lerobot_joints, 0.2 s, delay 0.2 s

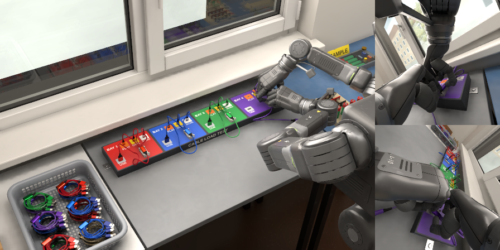R joints 57 16 -39 63 69 -77 -62, 586 -82 40, 9 -1 -100, 10 99 0, 14, tips 18 27 106, 17 67 108, 6 44 74, -10 40 66, -21 39 60. L joints 51 -10 -83 66 -35 -96 108, 562 -80 54, 68 15 -71, -61 -42 -67, 0, tips 21 -44 80, 17 -47 124, 6 -43 75, -10 -40 66, -22 -39 59. Torso joints 244. Base. Camera -462 888 1160, 64 -38 -67, -51 -86 0
{"right_j1.pos": 56.7, "right_j2.pos": 15.8, "right_j3.pos": -38.8, "right_j4.pos": 63.1, "right_j5.pos": 68.9, "right_j6.pos": -77.4, "right_j7.pos": -61.6, "right_grip.pos": 14, "right_thumb_x.pos": 17.6, "right_thumb_y.pos": 27.0, "right_thumb_z.pos": 106.0, "right_index_x.pos": 17.4, "right_index_y.pos": 67.4, "right_index_z.pos": 107.9, "right_middle_x.pos": 6.5, "right_middle_y.pos": 43.7, "right_middle_z.pos": 74.3, "right_ring_x.pos": -9.7, "right_ring_y.pos": 40.4, "right_ring_z.pos": 66.1, "right_little_x.pos": -21.0, "right_little_y.pos": 39.0, "right_little_z.pos": 59.8, "left_j1.pos": 51.5, "left_j2.pos": -9.9, "left_j3.pos": -83.3, "left_j4.pos": 65.6, "left_j5.pos": -34.5, "left_j6.pos": -96.2, "left_j7.pos": 108.1, "left_grip.pos": 0, "left_thumb_x.pos": 21.0, "left_thumb_y.pos": -44.0, "left_thumb_z.pos": 80.2, "left_index_x.pos": 17.3, "left_index_y.pos": -47.3, "left_index_z.pos": 124.3, "left_middle_x.pos": 6.4, "left_middle_y.pos": -43.5, "left_middle_z.pos": 74.7, "left_ring_x.pos": -10.1, "left_ring_y.pos": -40.2, "left_ring_z.pos": 66.4, "left_little_x.pos": -22.1, "left_little_y.pos": -38.5, "left_little_z.pos": 59.4, "t1.pos": 243.9, "forward.pos": 0.0, "left.pos": 0.0, "turn_left.pos": 0.0}

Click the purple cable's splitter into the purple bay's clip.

{"right_j1.pos": 56.9, "right_j2.pos": 15.4, "right_j3.pos": -38.9, "right_j4.pos": 62.1, "right_j5.pos": 69.2, "right_j6.pos": -77.4, "right_j7.pos": -62.3, "right_grip.pos": 15, "right_thumb_x.pos": 17.5, "right_thumb_y.pos": 26.9, "right_thumb_z.pos": 105.9, "right_index_x.pos": 17.4, "right_index_y.pos": 67.3, "right_index_z.pos": 107.9, "right_middle_x.pos": 5.7, "right_middle_y.pos": 44.1, "right_middle_z.pos": 74.0, "right_ring_x.pos": -9.7, "right_ring_y.pos": 40.5, "right_ring_z.pos": 66.1, "right_little_x.pos": -20.6, "right_little_y.pos": 38.9, "right_little_z.pos": 59.9, "left_j1.pos": 51.4, "left_j2.pos": -10.0, "left_j3.pos": -83.3, "left_j4.pos": 65.2, "left_j5.pos": -34.4, "left_j6.pos": -95.9, "left_j7.pos": 108.2, "left_grip.pos": 0, "left_thumb_x.pos": 21.0, "left_thumb_y.pos": -44.1, "left_thumb_z.pos": 80.1, "left_index_x.pos": 17.3, "left_index_y.pos": -46.1, "left_index_z.pos": 124.3, "left_middle_x.pos": 6.4, "left_middle_y.pos": -43.7, "left_middle_z.pos": 74.9, "left_ring_x.pos": -10.1, "left_ring_y.pos": -40.2, "left_ring_z.pos": 66.3, "left_little_x.pos": -21.8, "left_little_y.pos": -39.2, "left_little_z.pos": 59.9, "t1.pos": 243.8, "forward.pos": 0.0, "left.pos": 0.1, "turn_left.pos": 0.0}
